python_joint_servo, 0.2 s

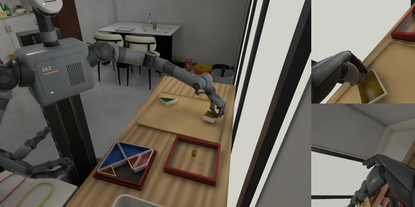R joints 8 35 11 101 -76 59 -125, 552 -195 373, 4 98 17, 92 3 -39, 96, tips 17 -13 122, 29 106 123, 6 107 125, -18 107 121. L joints 11 70 -18 70 74 -41 2, 552 640 62, 0 -1 -100, -98 -20 1, 0, tips 16 -41 123, 24 -54 124, 6 -54 124, -13 -40 62. Torso joints 669. Base. Camera 1044 -255 766, -64 56 -54, 67 74 -2
right.servo_j([0.132, 0.606, 0.185, 1.769, -1.326, 1.035, -2.186])
right.gripper.move(0.096)
right.move_thumb(0.017, -0.013, 0.122)
right.move_index(0.029, 0.106, 0.123)
right.move_middle(0.006, 0.107, 0.125)
right.move_ring(-0.018, 0.107, 0.121)
left.servo_j([0.194, 1.230, -0.307, 1.220, 1.290, -0.719, 0.027])
left.gripper.move(0.000)
left.move_thumb(0.016, -0.041, 0.123)
left.move_index(0.024, -0.054, 0.124)
left.move_middle(0.006, -0.054, 0.124)
left.move_ring(-0.013, -0.040, 0.062)
torso.move(0.669)
base.move(0.000, 0.000, 0.000)

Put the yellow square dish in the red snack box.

left.servo_j([0.176, 1.274, -0.278, 1.269, 1.304, -0.753, 0.054])
left.move_thumb(0.022, -0.077, 0.102)
left.move_index(0.022, -0.033, 0.115)
left.move_middle(0.006, -0.037, 0.114)
left.move_ring(-0.013, -0.040, 0.059)
